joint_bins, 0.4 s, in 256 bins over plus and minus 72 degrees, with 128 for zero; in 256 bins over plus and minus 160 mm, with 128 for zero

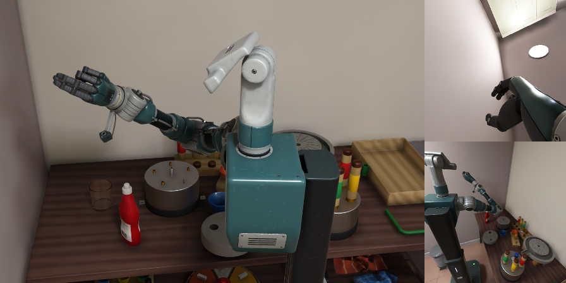R joints 34 54 -11 128 -30 4 22, 503 -139 1493, 85 15 51, -36 86 35, 40, tips 15 19 124, 23 74 125, 6 75 125, -10 40 66, -22 39 60. Torso joints 827. Base. Camera 128 1001 2010, 1 -86 -51, -100 -2 1

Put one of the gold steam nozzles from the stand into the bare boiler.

94 122 161 135 147 105 143 108 128 128 128 128 128 128 128 128 128 128 128 128 128 128 128 128 128 128 128
